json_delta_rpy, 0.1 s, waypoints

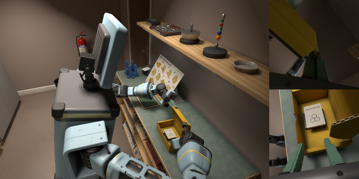R 448 -129 76, 2 63 -77, 100 -3 0, 44. L 509 30 188, -1 -100 -1, 55 -1 84, 2. Base. Camera 79 -664 848, 21 81 -55, 96 -27 -3

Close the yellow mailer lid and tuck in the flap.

{"right": {"position": {"x": -0.7, "y": -0.3, "z": -13.9}, "rotation": {"roll": -1.0, "pitch": 0.8, "yaw": -0.1}}, "left": {"position": {"x": -2.7, "y": -1.0, "z": -26.6}, "rotation": {"roll": -0.3, "pitch": -46.4, "yaw": 0.0}, "grip": 0.00}, "base": {"forward": -0.1, "left": 0.2, "turn_left": 0.0}}
